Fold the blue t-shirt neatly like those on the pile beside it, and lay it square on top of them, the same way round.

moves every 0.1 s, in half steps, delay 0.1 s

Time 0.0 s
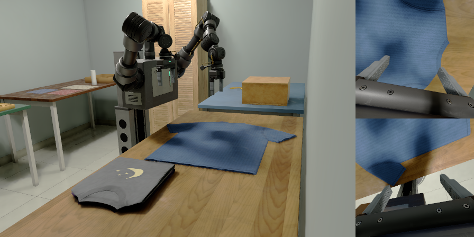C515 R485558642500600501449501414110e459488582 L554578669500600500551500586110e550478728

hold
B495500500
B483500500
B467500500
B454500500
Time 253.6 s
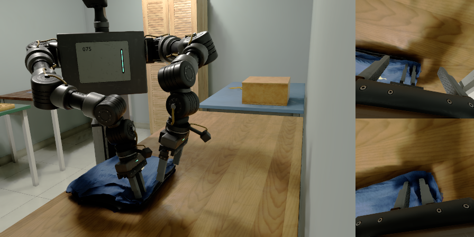C515 R467623469524597490463499407022e395538492 L491598460476597510463501407110e520510510

R496500491
R495500492500500500508
R495500492
R497500493
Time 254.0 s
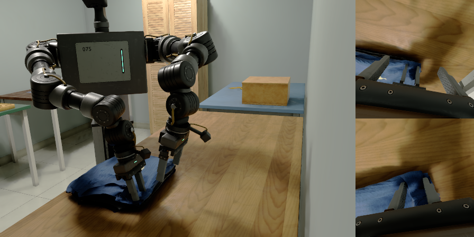C515 R466623468524597490463500407038e394538492 L491598460476597510463501407110e520510510

hold
hold
R500500500
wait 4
R500494500
R498488499e496486495
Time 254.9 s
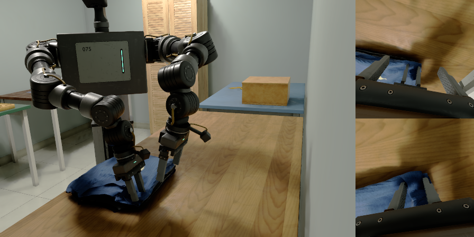C515 R466623467524597490463500407038e394538492 L491598460476597510463501407110e520510510

R497478501
R493468503
R491460504
R488458504
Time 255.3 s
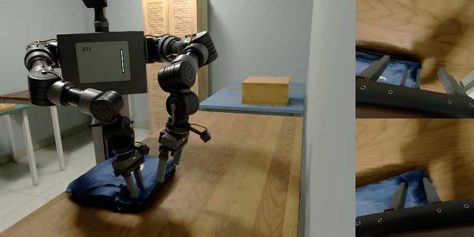C515 R465619467524597490463500407038e393535490 L491598460476597510463501407110e520510510

R487462506
R483464508500498500512
R479466508
R476468508500500500524
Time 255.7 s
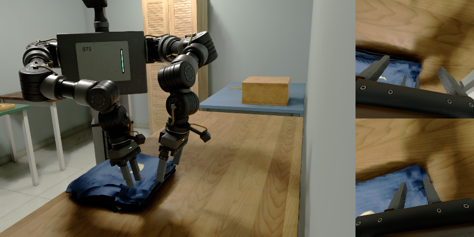C515 R462611468524597490463499407038e388531487 L491598460476597510463501407110e520510510

R471468508
R469470511500500500536
R465472511e462472485
R461474513500500500531e460462484
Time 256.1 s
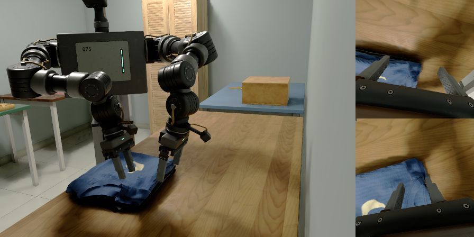C515 R457604470524596490463499407055e381528484 L491598460476597510463501407110e520510510

R458476514e459466486
R455478514502500501515
R456482513e459478490
R462486511500500500511e465472492
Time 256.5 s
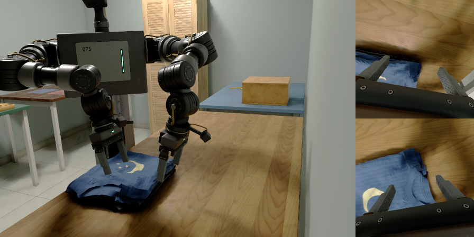C515 R448599473524596489463499407099e372521482 L491598460476597510463501407110e520510510

R470492510 Le503492499
R481494507
R492496502
hold
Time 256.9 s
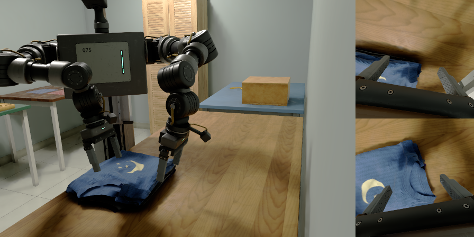C515 R442597475524596489463499407110e366518480 L491598460477597510463501407110e520509511

hold
hold
R496500502 L498498503
R490500505 L496496507
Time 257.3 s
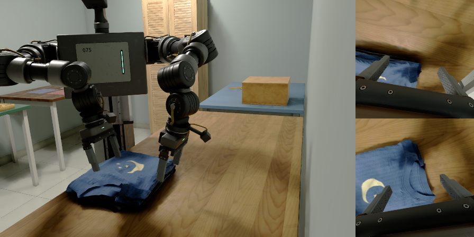C515 R441597475524596489463499407110e366518480 L491598460476597510463501407110e520509511

R481500507 L492494509498500499500
R475500510 L487492513
R463500514 L481490519498500496500
R456502517 L478488524
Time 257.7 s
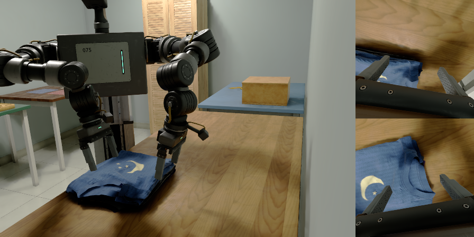C515 R438597476524596489463499407110e363518480 L489597462477597510463500407110e522508511

R451502518e456490498 L474486526498500496500
R451502518e456476498 L476486527499500494500
R451500518e457478501 L476486527e502494504
R449502520502498501500 L476488527499500497500e508494505
